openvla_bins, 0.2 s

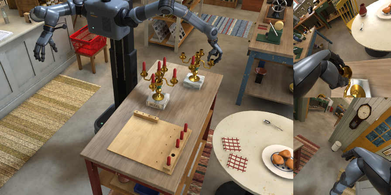R -575 -252 1546, 0 77 63, -49 55 -68, 96, tips 17 -13 122, 29 106 123, 6 107 125, -18 107 121. L 460 -262 1847, -31 74 59, -94 -18 -28, 36, tips 17 -21 124, 26 -73 125, 6 -73 124, -13 -40 66. Base. Camera 1205, 0 -78 -63

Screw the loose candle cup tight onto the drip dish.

128 128 128 128 128 128 255 128 128 128 128 128 128 128 128 128 128 128 128 128 128 128 128 128 128 81 128 124 128 128 132 128 128 131 128 128 128 128 128 128 128
